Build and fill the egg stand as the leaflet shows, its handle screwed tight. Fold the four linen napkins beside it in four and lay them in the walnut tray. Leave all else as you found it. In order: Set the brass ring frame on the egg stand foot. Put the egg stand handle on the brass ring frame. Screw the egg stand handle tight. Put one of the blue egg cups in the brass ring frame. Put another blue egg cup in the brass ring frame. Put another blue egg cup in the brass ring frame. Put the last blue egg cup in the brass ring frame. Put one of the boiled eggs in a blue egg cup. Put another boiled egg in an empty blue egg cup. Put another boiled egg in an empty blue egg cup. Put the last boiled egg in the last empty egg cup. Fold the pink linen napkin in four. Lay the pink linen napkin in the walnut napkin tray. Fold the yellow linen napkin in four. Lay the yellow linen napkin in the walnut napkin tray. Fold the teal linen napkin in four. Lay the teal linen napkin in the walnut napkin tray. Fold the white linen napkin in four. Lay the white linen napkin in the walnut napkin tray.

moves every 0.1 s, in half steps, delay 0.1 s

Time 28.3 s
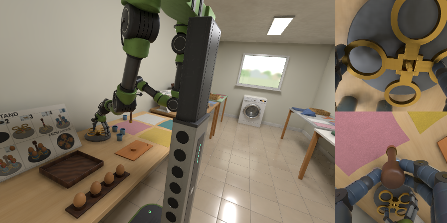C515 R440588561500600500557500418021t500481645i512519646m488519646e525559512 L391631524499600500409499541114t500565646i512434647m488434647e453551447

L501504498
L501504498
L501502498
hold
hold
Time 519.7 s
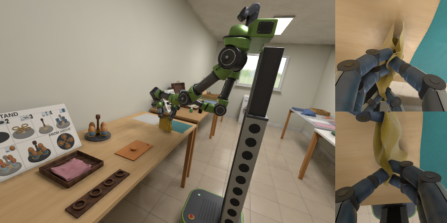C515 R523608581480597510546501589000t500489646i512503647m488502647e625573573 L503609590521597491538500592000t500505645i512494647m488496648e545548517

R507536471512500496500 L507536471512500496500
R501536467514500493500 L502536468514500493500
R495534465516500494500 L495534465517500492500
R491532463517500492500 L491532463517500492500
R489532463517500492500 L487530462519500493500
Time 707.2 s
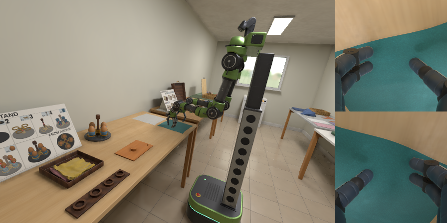C515 R554634657500600500599500489049t500466646i512533647m488532647e654573631 L527634609499600500437499577049t500534645i512468647m488467647e604573539

R506516499 L504514501500498500500
R506514499 L503514499
R503512499 L503512499
R501510498 L501510498
R501508498 L501508498
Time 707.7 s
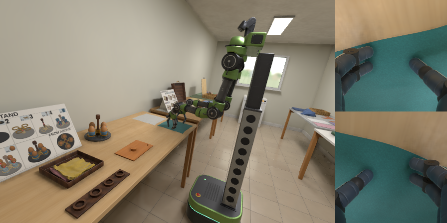C515 R555637657499600500599501487049t500466646i512533647m488532647e655574631 L527637609499600500436499577049t500534645i512468647m488467647e604573539

R501506498 L501506498
R501504498 Li500499500
R501504498 L503506499
Ri500501500
hold
hold
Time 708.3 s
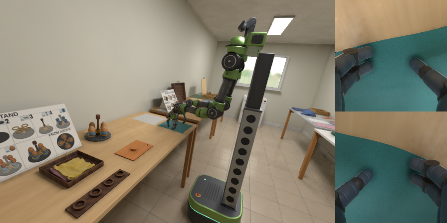C515 R554638657499600500599501487049t500466646i512533646m488533647e655573631 L527638609499600500436499577049t500534645i512467646m488467646e604573539

Rt500505500i500495500m500495500 Lt500495500i500505500m500505500
L502506501502500501500
R501504498t500505500 Lt500495500
Rt500506500i500495500m500495500 Lt500495500i500504500m500504500
Rt500506500i500495500m500495500 Lt500495500i500504500m500504500
Rt500506500m500495500 Lt500495500
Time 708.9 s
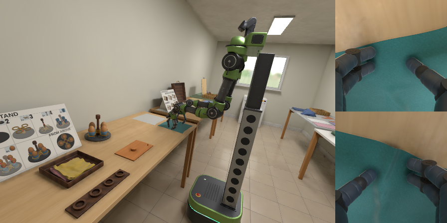C515 R554638657499600500599501487040t500472646i512529646m488528647e655573631 L528638610499600500436499577040t500528646i512471646m488471646e603573539

R501504498t500506500i500496500m500495500 L503504499t500495500i500504501m500504501
Rt500506500i500496500m500495500 L503504499t500495500i500504501m500504501
Rt500506499i500496500m500495500 Lt500495500i500504501m500504501
Rt500506500i500496501m500495500 Lt500495500i500505500m500505500
R501504498t500505500i500496500m500495500 L502506501t500495500i500505500m500505500
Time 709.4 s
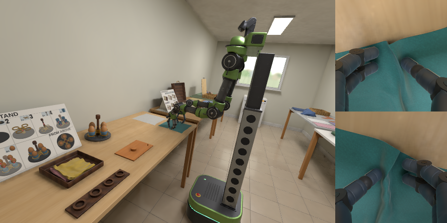C515 R554638657499600500599501487025t500479646i512522646m488521646e655573631 L528638610499600500436499577029t500522646i512476647m488476647e604573539

Rt500505500i500496500m500496500 Lt500495500i500505500m500505500
R499504497t500505500i500496500m500495500 Lt500495500i500505500m500505500
Rt500505500i500496500m500495500 Lt500495500i500504500m500504500
Rt500505500i500496500 L504506498t500495500i500504500m500504500
Rt500505500i500496500m500495500 Lt500495500i500504500m500504500
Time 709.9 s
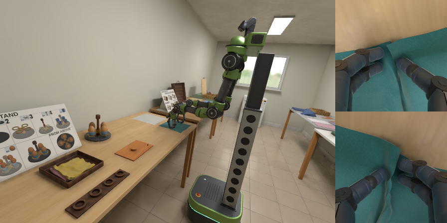C515 R554638657499600500599501487012t500486645i512517646m488515646e654573631 L527638610499600501436499577016t500515646i512482646m488482646e603573539

R504504498t500505500i500496500m500495500 L504506498t500495500i500504500m500504500
Rt500505500i500496500m500495500 L504506498t500495500i500504500m500504500
Rt500505500i500496500m500495500 Lt500495500i500504500m500504500
Rt500505500i500496501m500495500 Lt500495500i500504500m500504500
Rt500500499i500496501m500495500 Lt500500499i500504500m500504500
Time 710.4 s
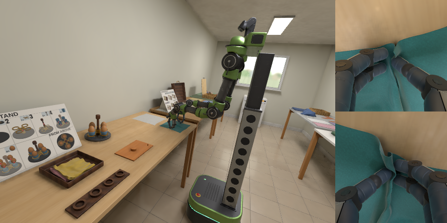C515 R554638656499600500599501487001t500492646i512512646m488509647e655573631 L528638611499600501436498577004t500509646i512488646m488487646e604573539

R504504501501500498500t500499500i500495500m500494500 Lt500501500i500504500m500504500
Ri500494499m500493499 Li500504500m500504500
Ri500494500 Li500504500m500504500
Ri500494499 Li500504500m500504500
Ri500493499m500498499 Li500504500m500504500
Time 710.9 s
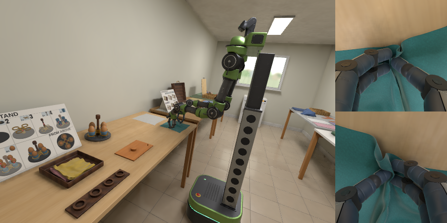C515 R554638656499600500599501487000t500491646i512508647m488504648e655573631 L528638610499600501436498577000t500509645i512493646m488493646e604573539

Rt500507497i500495497m500494497 Li500504500m500505500
Rt500516492i500488494m500487494 Li500505500m500505500
Rt500524487i500482491m500480490 L501506498i500505500m500505500
Rt500525486i500481490m500479489 Lt500494497i500504498m500504498
Rt500524486 Lt500484492i500510494m500511494
Lt500475487i500517491m500517491
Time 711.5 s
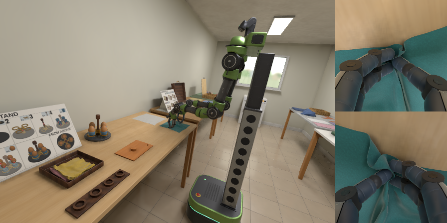C515 R554638656499600500599501487000t500493645i512505647m488503647e654573631 L528638610499600501436498577000t500511646i512496647m488497647e604573539

Lt500474486i500519490m500519490
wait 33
R503502499 L502502497
R503498499 L502500497
R502492501 L502494497
R503484502 L502486497
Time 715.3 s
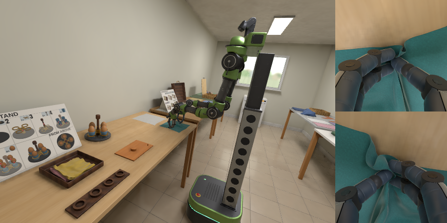C515 R554638656499600500599501487000t500493645i512504646m488503647e655574631 L528638611499600501436498577000t500509645i512497646m488497646e604573539

R503476502 L502476497
R504468501 L501468496500502500500
R502462501500498500500 L499462497
R499458502 L498460496498502499500
R499456502 L497456498
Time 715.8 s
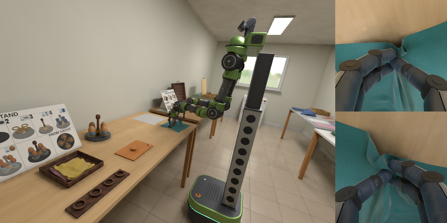C515 R554632656499600500599501488000t500493645i512504646m488503647e655574631 L528633610499600501437499577000t500508645i512497646m488497646e604573539

R499454502501498498500 L497456498498502499500
R496454502501496498500 L495454497500504500500
R495454504501494498500 L495454497
R492454504500492500500 L492454497500506500500
R489454505500492500500 L488454499499506502500
